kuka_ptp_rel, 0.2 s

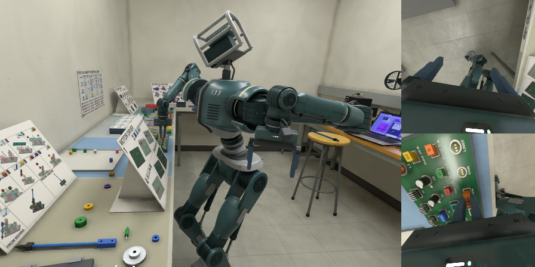R joints 44 126 -85 136 -97 48 -51, 158 -457 64, 0 0 -100, -91 41 0, 13. L joints 89 128 -69 141 -73 102 -123, 162 426 224, 0 -1 -100, 66 -75 1, 110. Torso joints 378. Base. Camera 643 821 500, -49 -82 -29, -86 50 5

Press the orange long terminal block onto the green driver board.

R: PTP_REL {A1 -0.09, A2 -0.58, A3 -0.06, A4 -0.10, A5 -0.53, A6 -0.03, A7 0.65}
R: GRIP(6.8)
